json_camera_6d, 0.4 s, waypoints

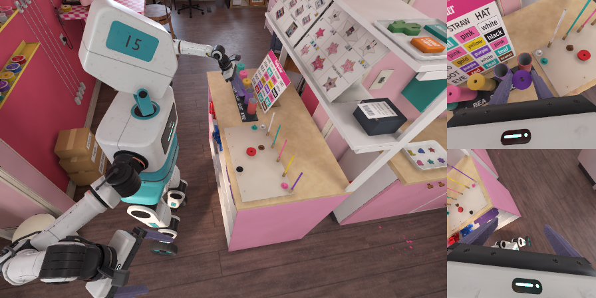R -186 314 615, 40 43 81, -42 87 -25, 128. L 110 -345 1317, 53 59 61, -17 77 -61, 53. Base. Camera 1878, 4 -60 -80
{"right": {"position": [-0.186, 0.314, 0.615], "rotation": [0.815, 0.241, -0.528, -0.421, 0.872, -0.252], "gripper": 0.128}, "left": {"position": [0.110, -0.345, 1.317], "rotation": [0.832, -0.222, -0.509, -0.168, 0.773, -0.611], "gripper": 0.053}, "base": [0.000, 0.000, 0.000]}

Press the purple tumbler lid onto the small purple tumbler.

{"right": {"position": [-0.186, 0.314, 0.615], "rotation": [0.814, 0.241, -0.528, -0.421, 0.871, -0.252], "gripper": 0.128}, "left": {"position": [0.109, -0.359, 1.325], "rotation": [0.830, -0.211, -0.516, -0.176, 0.778, -0.603], "gripper": 0.043}, "base": [0.000, 0.000, 0.000]}
